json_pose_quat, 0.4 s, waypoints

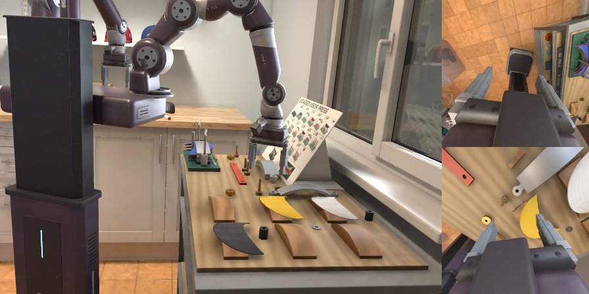R 126 -543 117, 1 1 -100, -11 -99 -1, 86. L 392 129 290, 0 0 -100, 0 -100 0, 94. Base. Camera -1035 -738 455, 93 27 -24, 30 -95 6
{"right": {"position": [0.126, -0.543, 0.117], "rotation": [0.005, -0.998, 0.057, -0.004], "gripper": 0.086}, "left": {"position": [0.392, 0.129, 0.290], "rotation": [0.001, -1.000, 0.000, 0.001], "gripper": 0.094}, "base": [0.000, 0.000, 0.000]}

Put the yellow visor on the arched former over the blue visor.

{"right": {"position": [0.093, -0.577, 0.106], "rotation": [0.001, -0.997, -0.073, -0.001]}, "left": {"position": [0.392, 0.130, 0.290]}}
